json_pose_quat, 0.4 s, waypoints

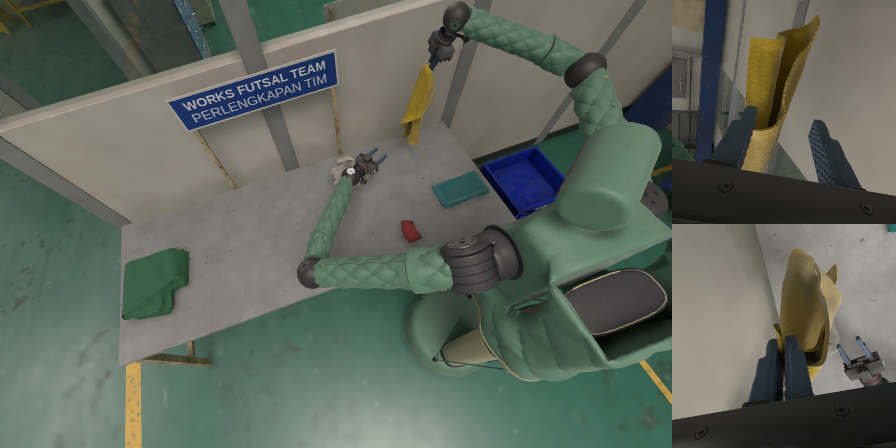R 893 -70 1358, 21 15 -97, -98 -2 -22, 4. L 799 180 1044, 44 -89 -9, 90 44 0, 50. Base. Camera -75 601 2160, 46 -7 -88, -33 -94 -9
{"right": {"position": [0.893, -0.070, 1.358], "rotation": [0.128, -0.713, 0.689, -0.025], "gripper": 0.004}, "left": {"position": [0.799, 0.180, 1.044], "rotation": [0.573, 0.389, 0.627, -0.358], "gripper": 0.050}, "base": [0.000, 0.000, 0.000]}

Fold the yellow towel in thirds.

{"right": {"position": [0.889, -0.071, 1.358], "rotation": [0.130, -0.660, 0.740, -0.020], "gripper": 0.000}, "left": {"position": [0.788, 0.171, 1.045], "rotation": [0.584, 0.372, 0.637, -0.339], "gripper": 0.044}, "base": [0.000, 0.000, -0.001]}
